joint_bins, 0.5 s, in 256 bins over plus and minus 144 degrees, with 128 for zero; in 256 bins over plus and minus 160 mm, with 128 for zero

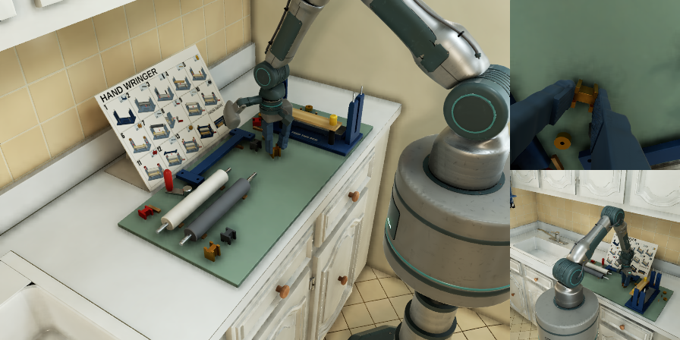R joints 27 50 103 0 27 27, 518 -245 44, 0 0 -100, 81 58 0, 27. Torso joints 330. Base. Camera 290 936 852, 18 -78 -60, -98 -22 -2

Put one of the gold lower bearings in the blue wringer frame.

130 120 130 128 134 134 45 128 128 128 128
